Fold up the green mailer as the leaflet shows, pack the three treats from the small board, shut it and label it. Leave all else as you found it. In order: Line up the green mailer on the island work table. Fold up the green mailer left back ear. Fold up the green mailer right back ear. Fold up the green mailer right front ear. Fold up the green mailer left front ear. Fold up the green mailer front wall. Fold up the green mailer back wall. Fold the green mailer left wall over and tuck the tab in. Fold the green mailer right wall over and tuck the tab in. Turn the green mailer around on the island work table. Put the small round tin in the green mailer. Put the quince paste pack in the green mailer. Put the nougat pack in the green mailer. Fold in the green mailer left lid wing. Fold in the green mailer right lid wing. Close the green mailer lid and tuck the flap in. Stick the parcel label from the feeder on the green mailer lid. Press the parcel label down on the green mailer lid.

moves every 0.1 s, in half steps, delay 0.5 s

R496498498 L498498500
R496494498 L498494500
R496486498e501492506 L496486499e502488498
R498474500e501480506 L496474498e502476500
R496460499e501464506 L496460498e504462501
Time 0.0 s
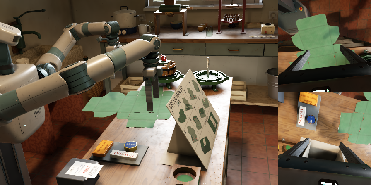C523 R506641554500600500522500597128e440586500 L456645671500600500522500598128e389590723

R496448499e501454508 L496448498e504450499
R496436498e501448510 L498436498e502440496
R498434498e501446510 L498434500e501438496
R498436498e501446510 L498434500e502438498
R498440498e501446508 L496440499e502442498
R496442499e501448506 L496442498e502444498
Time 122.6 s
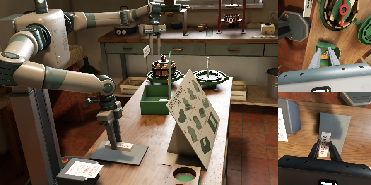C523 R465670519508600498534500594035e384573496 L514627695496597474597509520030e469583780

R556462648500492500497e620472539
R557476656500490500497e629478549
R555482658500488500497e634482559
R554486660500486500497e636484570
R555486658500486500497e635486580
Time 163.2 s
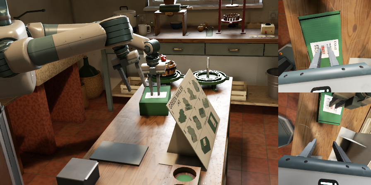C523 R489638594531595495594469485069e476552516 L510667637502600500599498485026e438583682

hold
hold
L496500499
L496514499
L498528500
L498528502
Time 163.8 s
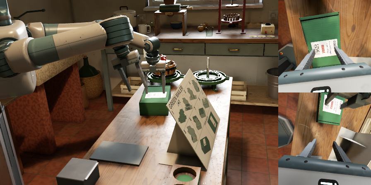C523 R489638594531595495594469485069e476552516 L510664637502600500599498485082e438581682

L498510502
L498482504498502502500
L497454512496502503500
L494424544492500503500
L489406583488500502500e474456561
L487412621485500504500e460460578
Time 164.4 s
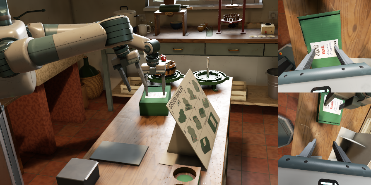C523 R489638594531595495594469485069e476552516 L510667637503600500599497485082e438583682

L484424643485500504500e456470579
L485438651485500504500e455482573
L485440649485500504500e460486561
L488448629487500504500e470488543
L487460601492500503500
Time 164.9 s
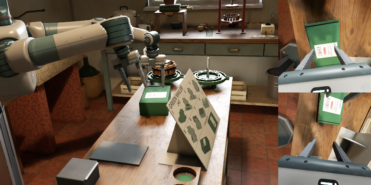C523 R489638594531595496594469485069e476552516 L510656645501600495599498485082e435579688

L491476559496500501500
hold
L497494506
hold
hold
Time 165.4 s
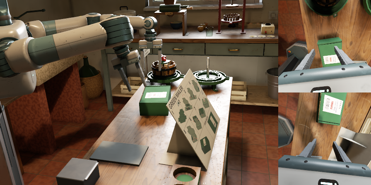C523 R489638595531595495594469485069e476552516 L508644673498599485599499485082e426573704

hold
hold
hold
R496498499
hold
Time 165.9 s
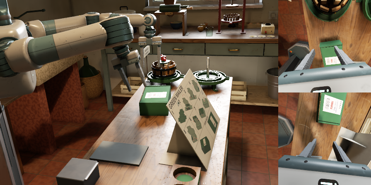C523 R489638595531595495594469485069e476552516 L507641681498598483599500485082e424572706

hold
R498498500
hold
hold
hold
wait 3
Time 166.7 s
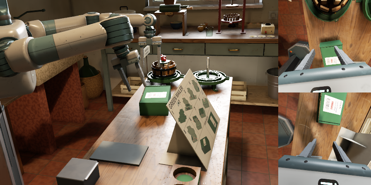C523 R489638595531595495594469485069e476552516 L507641681498598483599500485082e424572706

hold
hold
hold
hold
hold
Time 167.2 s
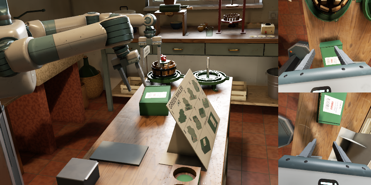C523 R489638595531595495594469485069e476552516 L507641681498598483599500485082e424572706

done
